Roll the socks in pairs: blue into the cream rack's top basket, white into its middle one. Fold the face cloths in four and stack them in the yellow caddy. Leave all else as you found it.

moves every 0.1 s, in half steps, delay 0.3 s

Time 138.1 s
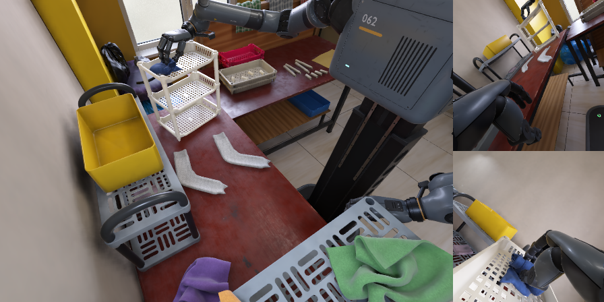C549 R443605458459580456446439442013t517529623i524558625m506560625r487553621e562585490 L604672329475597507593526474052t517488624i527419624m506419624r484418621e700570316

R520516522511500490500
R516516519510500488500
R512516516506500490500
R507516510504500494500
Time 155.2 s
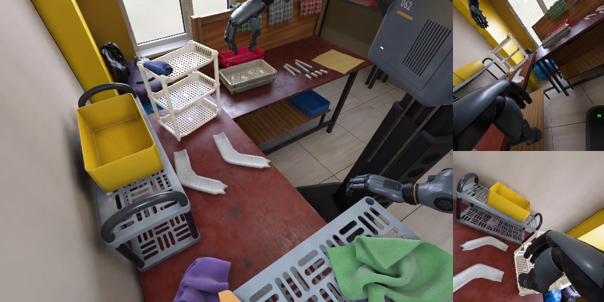C549 R517580433500600500401500490031t517523623i526571624m506571624r485571621e601508503 L615672350480597516575526439052t517488624i527419624m506419624r484418621e697570298

R492502497 B501501484
B501501468
R504500504 B500501455
B499501445
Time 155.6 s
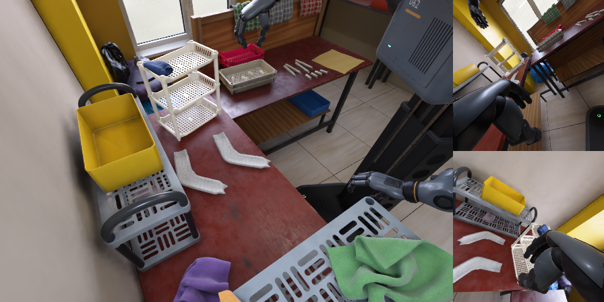C549 R520580437500600500400500493031t517523623i526571624m506571624r485571621e605508504 L616672352481597517573526436052t517488624i527419624m506419624r484418621e697570298

B500501437
B500501431
R498500501 L497500499 B500501426
B500501423
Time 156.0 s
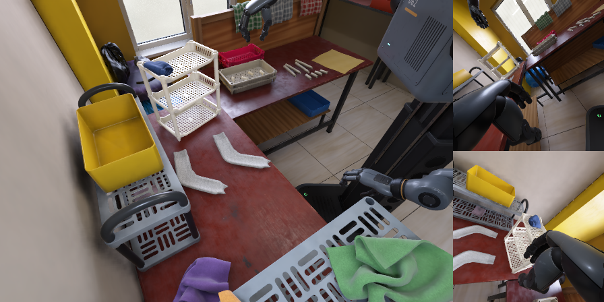C549 R526580453500600500400500505031t517523623i526571624m506571624r485571621e618508509 L611672356483597519565526428052t517488624i527419624m506419624r484418621e684570293

B501501422
B501501423
B500501425
R499500498500502500500 B500501431
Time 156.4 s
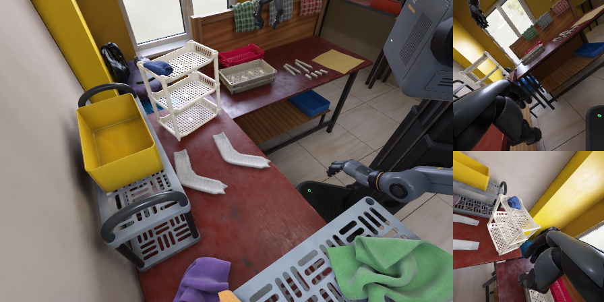C549 R541580479500600500404500526031t517523623i526571624m506571624r485571621e643508514 L603672366487597522548526416052t517488624i527419624m506419624r484418621e661570289

B501501439
R499500498500500500500 B501501448
B500501457
B500501468
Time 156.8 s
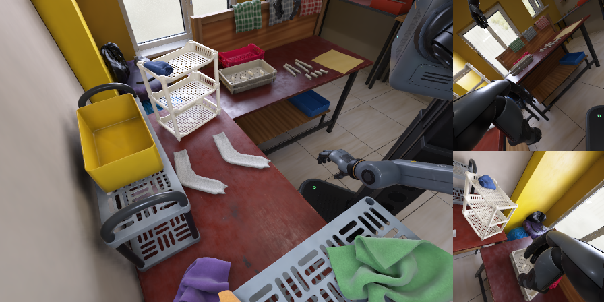C549 R564580504500600500413500550031t517523623i526571624m506571624r485571621e674508513 L597672380493597525526526407052t517488624i527419624m506419624r484418621e632570291

R499498498 B501501482
B502501494
R496500497 L499500498 B509501500
B521501500
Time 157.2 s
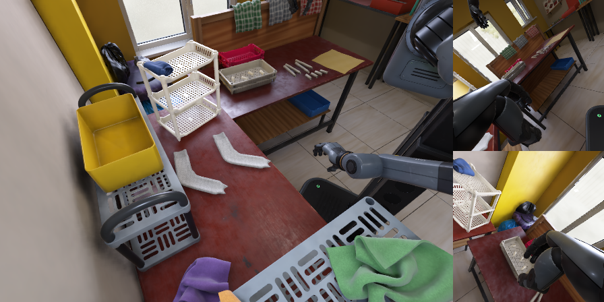C549 R577580514500600500420500560031t517523623i526571624m506571624r485571621e685508510 L595672386496597525514526404052t517488624i527419624m506419624r484418621e621570293

B535501497
B546500491
B555500490
B560499491
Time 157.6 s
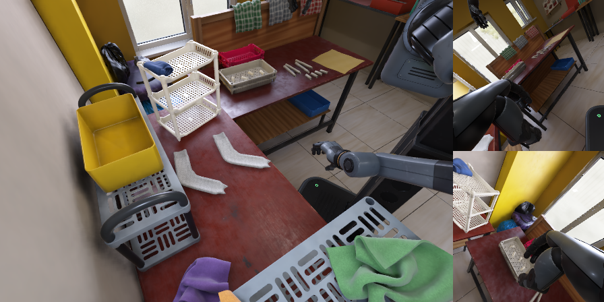C549 R573579514499600500419499559031t517523623i526571624m506571624r485571621e680508513 L593672387495597526516526405052t517488624i527419624m506419624r484418621e620570295

B562499492
B559499493
B553498494
B543498494
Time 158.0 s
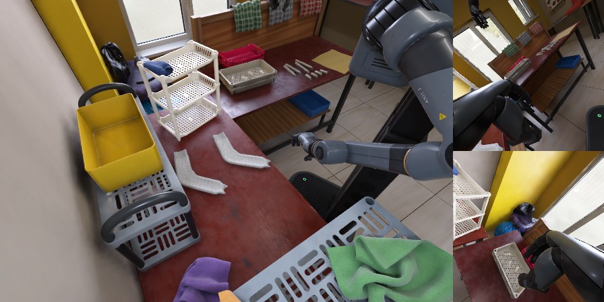C549 R554580528500600500419500559031t517523623i526571624m506571624r485571621e662508526 L573672401496597525516526405052t517488624i527419624m506419624r484418621e601570308

B532498496
B518498499
B506498503
B500498512
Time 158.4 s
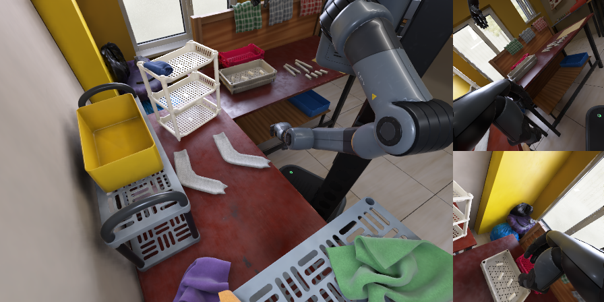C549 R536581543501600500420501560031t517523623i526571624m506571624r485571621e644508539 L554673416496597525514525404052t517488624i527419624m506419624r484418621e581570322

B499498524
R497500499500498500500 B500498537
R492502502 B500498548
B500498557
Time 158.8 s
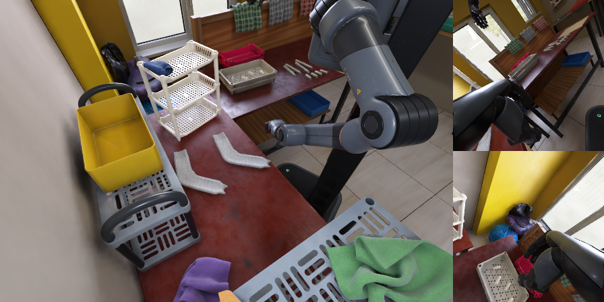C549 R533580545500600500420500559031t517523623i526571624m506571624r485571621e640508542 L551672418496597525515525404052t517488624i527419624m506419624r484418621e578570325

B500498564
L503500496 B500498569
R503498496 B500498574
R499500498 B500498577
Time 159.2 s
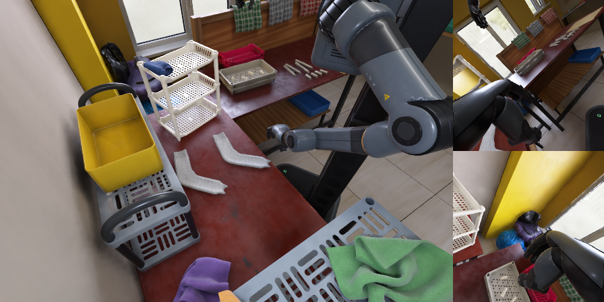C549 R515580532500600500411500545031t517523623i526571624m506571624r485571621e619508546 L554672409492597524529525408052t517488624i527419624m506419624r484418621e597570321

B500498579
B500498579
B500498576
B501498571
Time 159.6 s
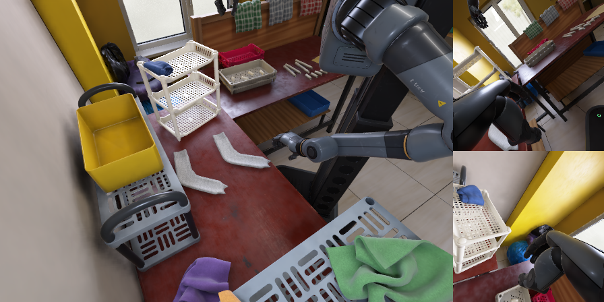C549 R495580508500600500403500525031t517523623i526571624m506571624r485571621e593508545 L560672397487597522549526417052t517488624i527419624m506419624r484418621e623570321

B501498564
B501498557
B501498548
R501500502 B501498537
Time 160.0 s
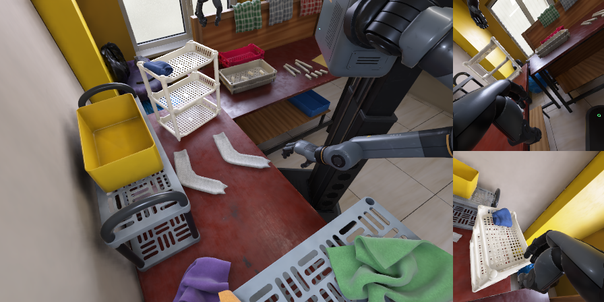C549 R481580480500600500400500503031t517523623i526571624m506571624r485571621e569508538 L569672387482597519566526430052t517488624i527419624m506419624r484418621e646570326

B501498525
R502500504 B501498513
B502498507
R500500504 B504498515
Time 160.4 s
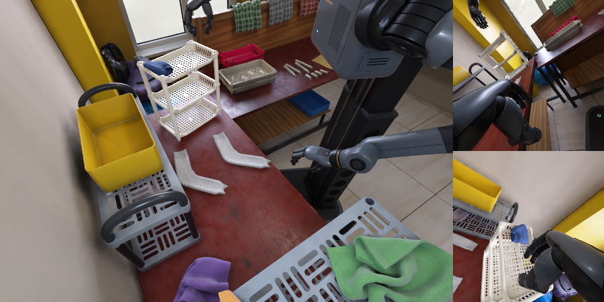C549 R475580463500600500401500489031t517523623i526571624m506571624r485571621e556508533 L575672381480597516575526439052t517488624i527419624m506419624r484418621e658570331

R498500501 L498500501 B509498533
B513499553
R495502494 B515499568
R496502493 B516500576
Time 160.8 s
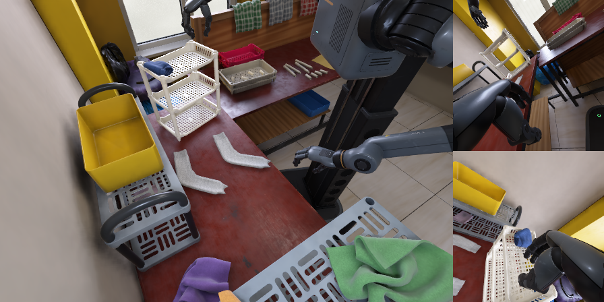C549 R474580459500600500401500486031t517523623i526571624m506571624r485571621e551508531 L576672380479597515577526442052t517488624i527419624m506419624r484418621e660570333

L502500499 B517500577
B517500574
B515499566
B512499553
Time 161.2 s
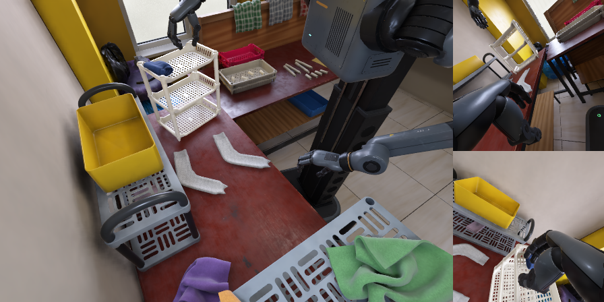C549 R465580436500600500404500471031t517523623i526571624m506571624r485571621e533508521 L578673375478597512585526454052t517488624i527419624m506419624r484418621e668570340

B508499536
R502498504
L501498502
R504498507
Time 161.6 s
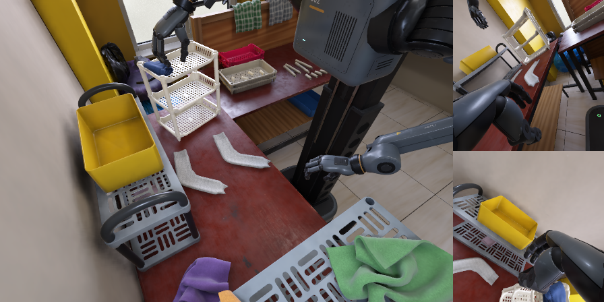C549 R460580408500600500411500454031t517523623i526571624m506571624r485571621e510508502 L583673369476597508592526471052t517488624i527419624m506419624r484418621e678570352

R500500504
hold
hold
hold
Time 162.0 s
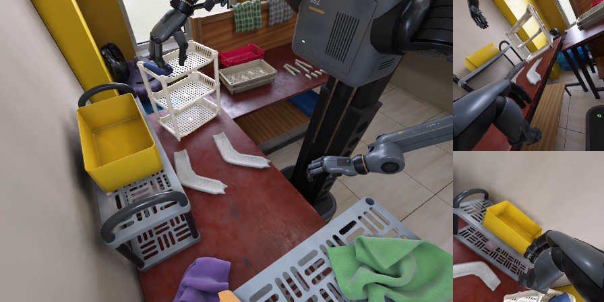C549 R461580406500600500412500452031t517523623i526571624m506571624r485571621e509508502 L584672368475597507593526473052t517488624i527419624m506419624r484418621e679570353

hold
B500500500
Re497508504
Re491518509
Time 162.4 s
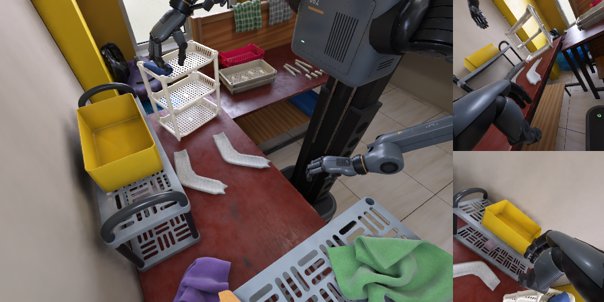C549 R460580406500600500412500452031t517523623i526571624m506571624r485571621e509508502 L583672368475597507593526472052t517488624i527419624m506419624r484418621e679570353

Re488524508
Re489526510
Re489526510
Re491524509
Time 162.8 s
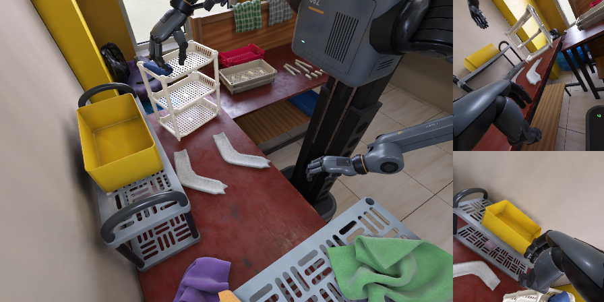C549 R461580406500600500412500452031t517523623i526571624m506571624r485571621e508510503 L583672368475597507593526472052t517488624i527419624m506419624r484418621e679570352

Re492522506
hold
hold
hold
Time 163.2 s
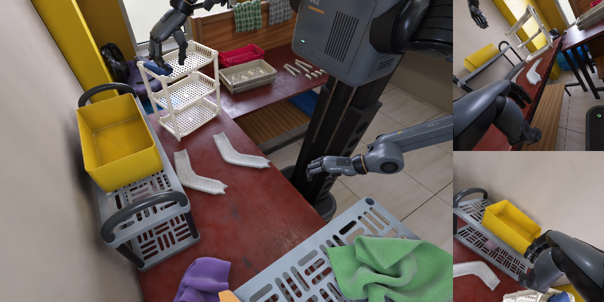C549 R460580406500600500412500452031t517523623i526571624m506571624r485571621e506515505 L583672368475597507593526472052t517488624i527419624m506419624r484418621e679570352

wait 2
R495498507500502500500
R489494519499506503500
R482488531498512505500
R475486544498516505500
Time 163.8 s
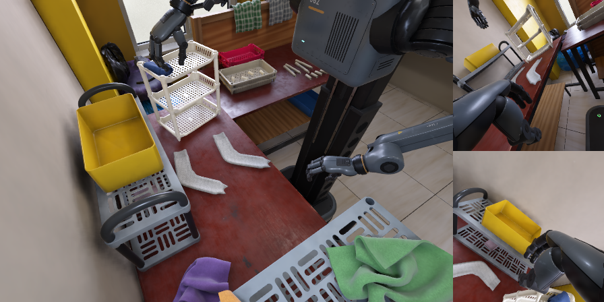C549 R460580406500600500412500452031t517523623i526571624m506571624r485571621e506517506 L583672368475597507593526472052t517488624i527419624m506419624r484418621e679570353

R469482555497518504500
R467482565496522504500e530506539
R467482572494526505500e534510541
R468482576489530505500e536522547
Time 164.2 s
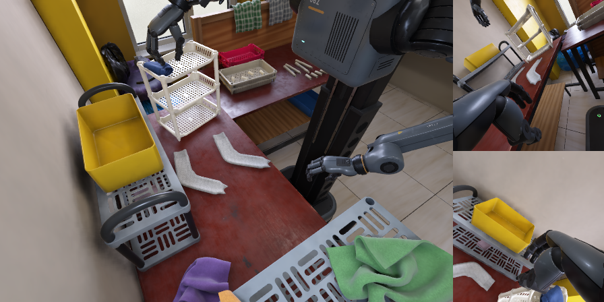C549 R456578412497600499409497459031t517523623i526571624m506571624r485571621e508518509 L583672368475597507593526472052t517488624i527419624m506419624r484418621e679570353

R472486579488530504500
R475492577486528503500
R481502570485526501500e530554543
R486508558485524501500e523566538
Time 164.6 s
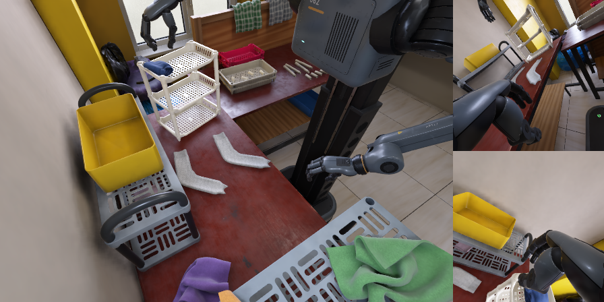C549 R449574427493600494403492478031t517523623i526571624m506571624r485571621e515521519 L583672368475597507593526472052t517488624i527419624m506419624r484418621e679570352

R487512542487518502500e511576526
R488520526492512502500e501576515
R491520509495506503500e495574507
R493520495498500505500e484576499
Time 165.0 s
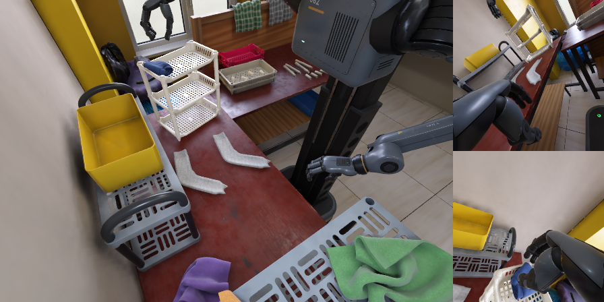C549 R445573442490598484401490498031t517523623i526571624m506571624r485571621e522533528 L583672368475597507593526472052t517488624i527419624m506419624r484418621e679570352

R494520479503496505500e472576485
R497518462504492507500e465572475
R500516446506488508500e459566467
R506510435506484508500e459562462
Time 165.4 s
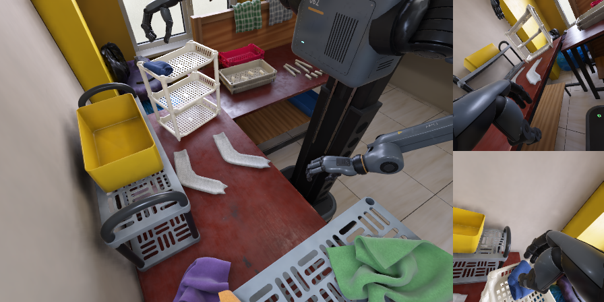C549 R442578444486597480401487503031t517523623i526571624m506571624r485571621e519554529 L583672368475597507593526472052t517488624i527419624m506419624r484418621e679570352

R512504425507482510500e456552455
R518500420505480511500e456542451
R522496418505480511500e456536448
R525492419506480513500e457528445
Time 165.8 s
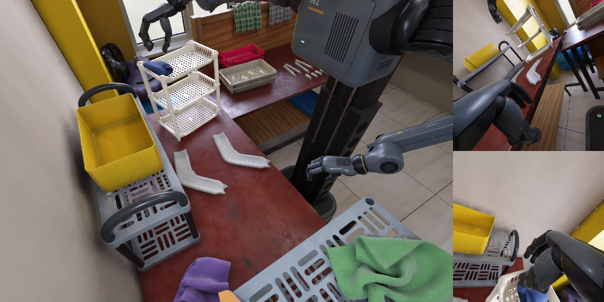C549 R442581434483597483402482495031t517523623i526571624m506571624r485571621e512564523 L583672368475597507593526472052t517488624i527419624m506419624r484418621e679570353

R527488424506482513500e460520446
R528486430505482511500e464514451
R528486439505484511500e470508452
R524488450504486509500
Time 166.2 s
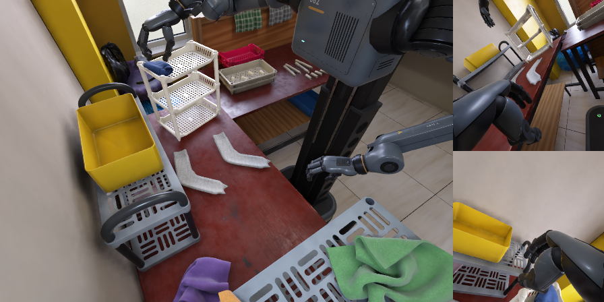C549 R447580416477596485406474480031t517523623i526571624m506571624r485571621e503572512 L583672368475597507593526472052t517488624i527419624m506419624r484418621e679570353

R521490461504488507500
R515492472503492505500
R510494484502496504500
R505498493
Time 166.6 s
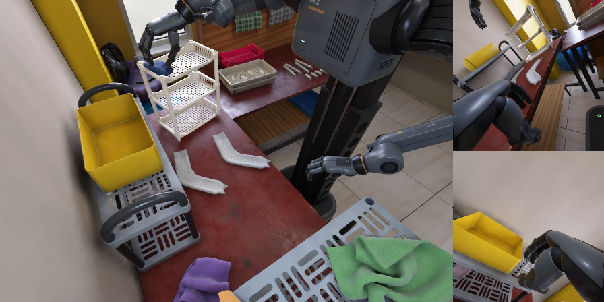C549 R452577403471595486411468468031t517523623i526571624m506571624r485571621e496574502 L583672368475597507593526472052t517488624i527419624m506419624r484418621e679570353

R501500497
hold
hold
R501510502501500497500t500501500m500499500 L480490501499500498500t500499500i500501500m500501500r500501500
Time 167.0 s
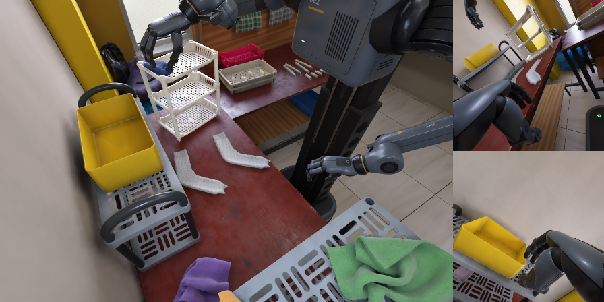C549 R455576399469594487413466464031t517523623i526571624m506571624r485571621e494574499 L583672368475597507593526472052t517488624i527419624m506419624r484418621e679570353

R504520503503500496500t500504500i500496500m500495500r500496500 L457482499498500496500t500493500i499507500m500506500r501507500
R504536503504500494500 L430472499499500494500t500488500i499512500m500512500r501512500
R504548503503500492500t500504500i500496500r500496500 L411468501497500490500t500488500i499511500m500511500r501512500
R504556504504502489500t500502500i500499500m500500499 L402466500497502490500t500492499i500504500m500502500r500505500
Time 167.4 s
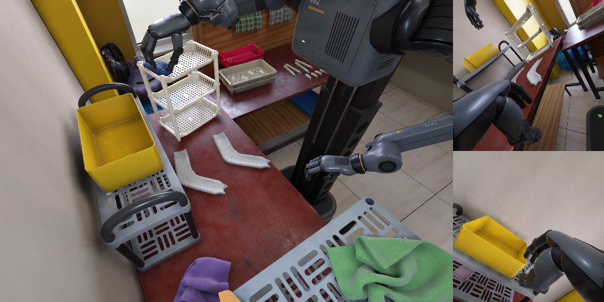C549 R455577399470594487413467464030t517523623i526571624m506570624r485571621e494574499 L580671368476597507593525472051t517487624i527420624m506419624r484419621e678570352

R505558506504502489500t500505499i500498500m500499500 L402470500498502492500t500501500m500501500r500502500
R506562504504500489500t500499500i500501500m500501500r500499500 L401476498498500492500t500501500i500499500r500501500
R506566504504500489500t500502500i500498500m500499501 L397480499498500492500t501488497i499508498m500506499
R504568507504502489500t500499500i500499500e512512507 L397486499498500492500t500499500i500501500m500502500
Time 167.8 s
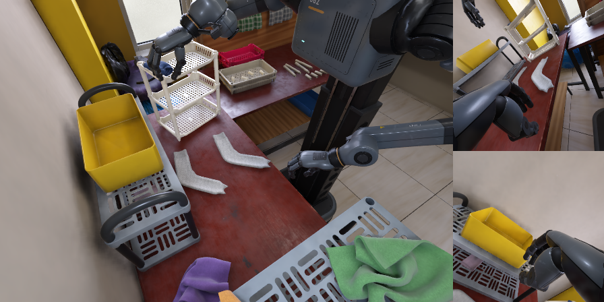C549 R456588400476596490411474463022t517528623i525567624m506566624r486566621e496577500 L562665368483598505594518471029t517475623i526430624m506429624r485430621e671580343

R504572507504502489500t500502500 L398494497498500492500t500492498i500504499m500502499
R504576507505502491500t500499500 L396498498498500492500t501484495i499508498m500505498
R505578506505502491500 L398502497496500493500t500500501i500499500m500501500
R504582507504502489500 L398506497496500493500t501495499i500502500m500502500
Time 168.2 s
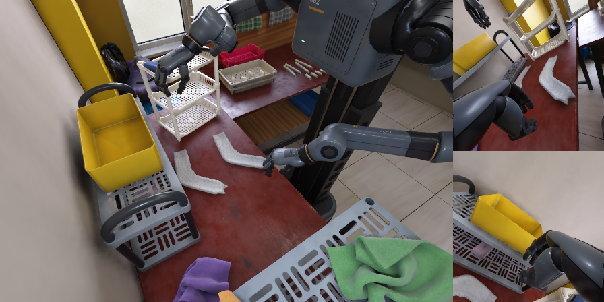C549 R458602401483598493409482463020t517529623i525565624m506566625r486566621e499581501 L540661367489599503595511471022t517471622i525433624m506432624r486432621e654596334

R502584508502502490500 L400512496499502494500t499513503i501494502m500497501
R503590510503502492500e517520503 L399516494499502494500t499509502m500498501
R504588507503502492500e513518500 L404518496497500495500
R503572505503502492500 L422518496498498496500m500499501
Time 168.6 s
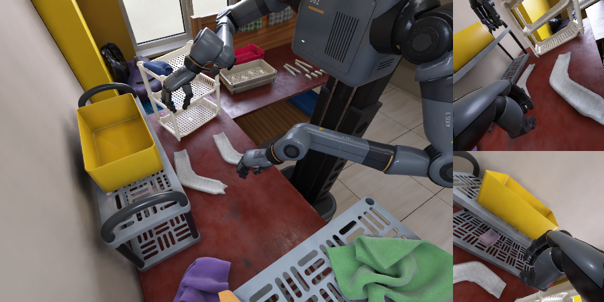C549 R458622403492600497407491465020t517528623i525565624m506565625r486566621e504587502 L515663366496600501595504470014t518465622i525435624m506434624r486432621e624609330

R501550506502502495500 L445514496499500498500
R502526504 L472506498
hold
hold
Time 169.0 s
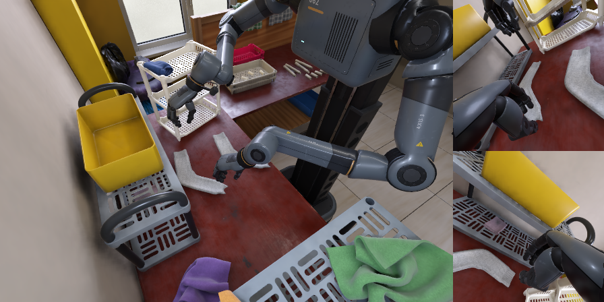C549 R459637404496600499406496466020t517528623i525565624m506565625r486566621e506590502 L499667365500600500596500471025t517474624i525432624m506432625r486432621e609612330

L502500499
R500500500
hold
Re510514497
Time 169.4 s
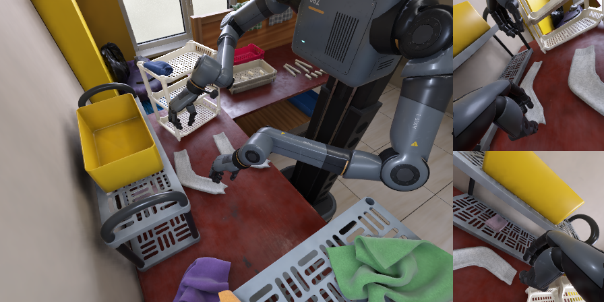C549 R459639404497600499406497466020t517528623i525565624m506565625r486566621e506591502 L497667365500600500595500470026t516474624i525432624m506432625r486432621e605612331

Re530540489
Re547558481
Re554564473
Re556562468
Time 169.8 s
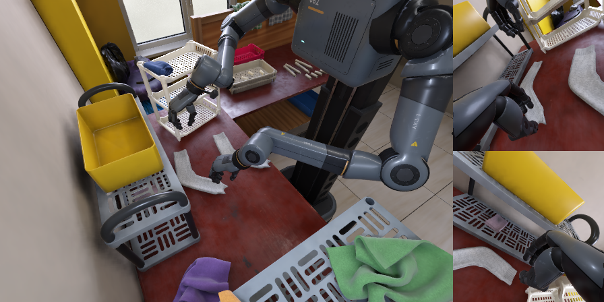C549 R459639404497600499406497466020t517528623i525565624m506565625r486566621e507592502 L497667365500600500595500470026t516474624i525432624m506432625r486432621e605612331

Re557558463
Re561554456
Re562550449
Re553540454
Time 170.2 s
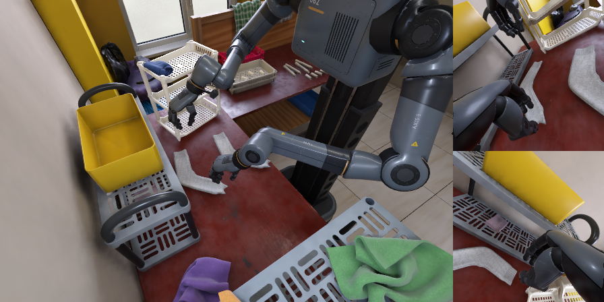C549 R459639404497600499406497466020t517528623i525565624m506565625r486566621e518605497 L497667365500600500595500470026t516474624i525432624m506432625r486432621e605612331

hold
hold
hold
R494512501 L496500500
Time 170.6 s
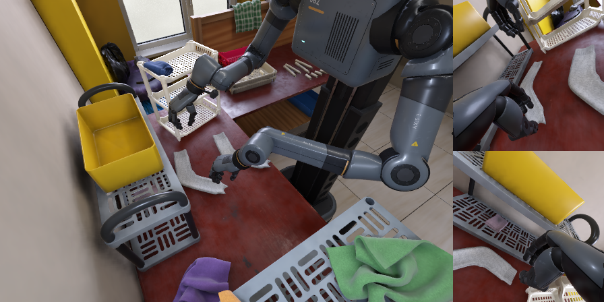C549 R459639404497600499406497466020t517528623i525565624m506565625r486566621e531616486 L497667365500600500595500470026t516474624i525432624m506432625r486432621e605612331

R489524501500502500500 L493502499
R482538500501502497500 L489504501
R478550500501502497500 L487508500
R477556503501504497500 L485510501
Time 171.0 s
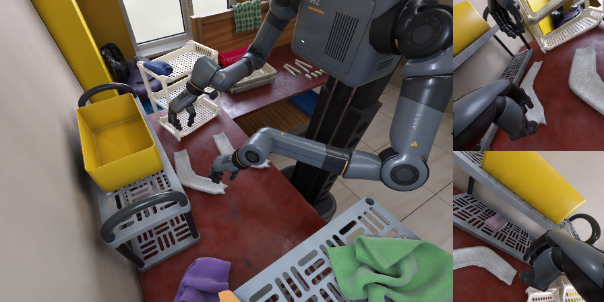C549 R458641404497600499406497466020t517528623i525565624m506565625r486566621e531616486 L496667365500600500595500470026t516474624i525432624m506432625r486432621e604612331

R479556502 L487512502
R480556501 L489516501
R483556502500502500500 L491518500
R485556501 L491518500
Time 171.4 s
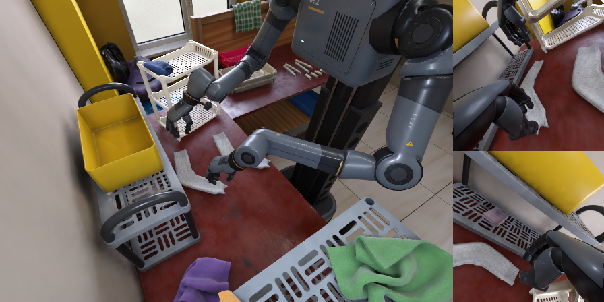C549 R453651405499600500405499468020t517528623i525565624m506565625r486566621e531616485 L494669365500600500595500470026t516474624i525432624m506432625r486432621e602613331

R487558502 L492520502
R489558501500500500500 L494522501
R491558500 L495524503
R491558500 L496526502
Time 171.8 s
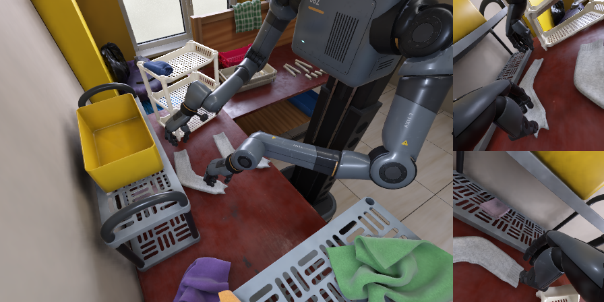C549 R449665405499600500405500469020t517528623i525565624m506565625r486566621e531617482 L491674365500600500595500470026t516474624i525432624m506432625r486432621e599613333

R494558501 L496530500
R496546502 L497528499
R498532501 L498520501
R500516500 L500510500
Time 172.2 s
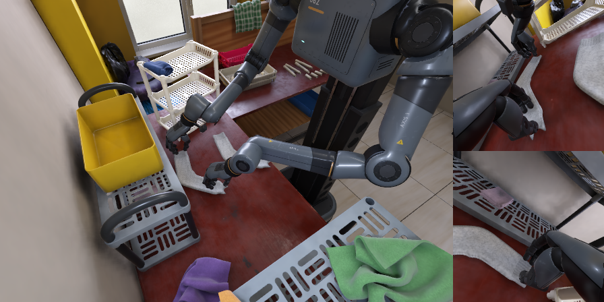C549 R448676405500600500405500469020t517528623i525565624m506565625r486566621e531617480 L491679365500600500595500470026t516474624i525432624m506432625r486432621e598614335

R500506500500500500500
hold
Rt500500501
Rm500501500
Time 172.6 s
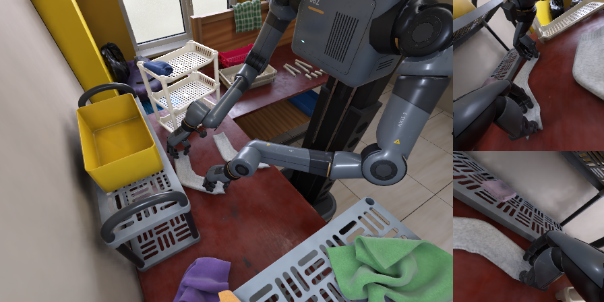C549 R447682405500600500405500469020t517528623i525565624m506565625r486566621e531618478 L490682365500600500595500470026t516474624i525432624m506432625r486432621e597615336

hold
Rt500503500i500497500m500496500r500497500 Lt500495500i500503500m500504500r500504500
Rt500506500i500496500r500496500 L500502500t500494500i500504500m500505500r500505500
Rm500495500r500496500 Lt500494500i500504500m500506500r500505500
R501506502t500506500i500496500m500495500r500496500 Lt500495500i500504500m500506500r500505500
Rt500506499i500496500m500495500r500496500 Lt500495500i500504500m500506500r500505500
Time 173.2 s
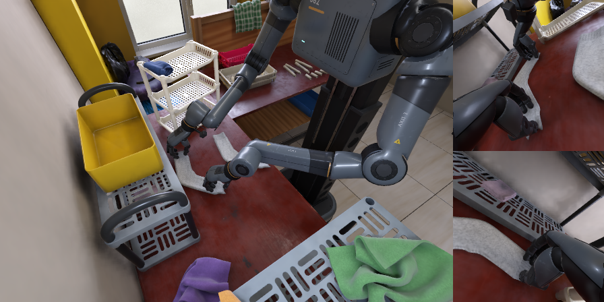C549 R447682405500600500405500469018t517529624i525564624m506564625r486564621e531618478 L490682365500600500595500470022t517472624i525433625m506434625r486433621e597615336

Rt500506499i500496500m500495500r500496500 Lt500495500i500504500m500506500r500505500
Rt500506500i500496500m500495500r500496500 Lt500495500i500505500m500506500r500506500
Ri500496500m500495500r500496500 Lt500495500i500504500m500506500r500506500
Rt500504500i500496500m500495500r500496500 Lt500495500i500505500m500506500r501506500
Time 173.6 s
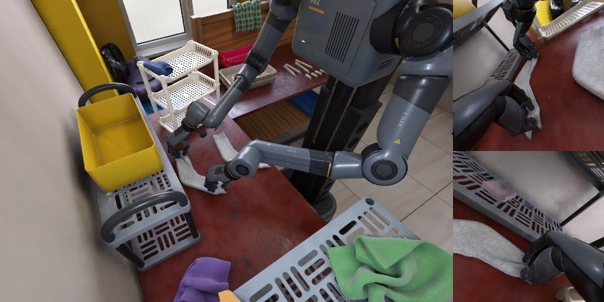C549 R447682405500600500405500469006t516535624i525559624m506557625r486559621e531618477 L490682365500600500595500470010t517466624i525438625m506441625r486440621e597615336

Rt500506500i500495500m500495500r500496500 Lt500495499i500505500m500506499r501506500
Rt500507500i499494500m500494500r500496500 Lt500494499i500505500m500506499r501506500
Rt501503499i499493499m500498499r500496500 Lt500493500i500505500r500505500
Rt501507498i500496499m500497499r500495500 Lt500497499i499506499m500502499
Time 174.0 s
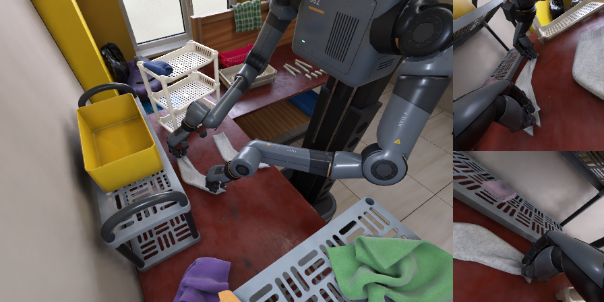C549 R447682404500600500405499469000t516538624i524555625m506553625r487555621e531618477 L490682365500600500595500470000t517461624i524444625m506447625r487447621e597615336

Rt501514496i499493497m500495497 Lt500498499i499507499
Rt502519494i499491496m500493497 Lt501490497i500505498m500505498
Rt502521493i499489496m500492497 Lt502485495i499507497m500506498
Rr500499500 Lt502480493i499508496m500507497
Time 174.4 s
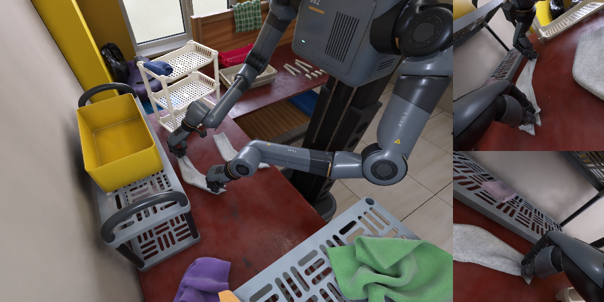C549 R447682404499600500405499469000t516538625i524553626m506552626r487550621e531618477 L490682365500600500595500470000t516461625i524447625m506448626r487452621e597615336

Lm500507497
Lt502481494
hold
R502500504 L500496500
